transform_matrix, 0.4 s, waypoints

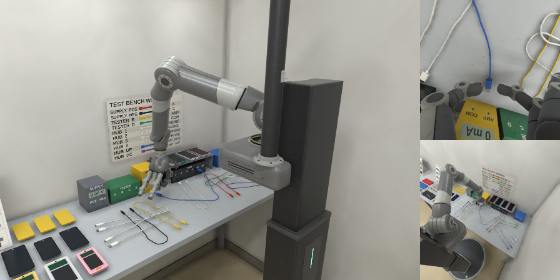R 596 125 50, 0 2 -100, -34 94 2, 28, tips 0 -27 158, 30 124 158, 0 24 160, -30 125 157. Base. Camera -559 854 721, 71 -64 -30, -67 -74 1
matrix: -0.941 -0.337 -0.004 0.596 -0.337 0.941 0.017 0.125 -0.002 0.018 -1.000 0.050; gripper: 0.028; thumb: 0.000 -0.027 0.158; index: 0.030 0.124 0.158; middle: 0.000 0.024 0.160; ring: -0.030 0.125 0.157
base: 0.000 0.000 0.000

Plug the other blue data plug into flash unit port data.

matrix: -0.942 -0.337 -0.005 0.594 -0.337 0.941 0.017 0.124 -0.001 0.018 -1.000 0.013; gripper: 0.023; thumb: 0.000 -0.025 0.158; index: 0.030 0.123 0.158; middle: 0.000 0.020 0.159; ring: -0.030 0.124 0.158
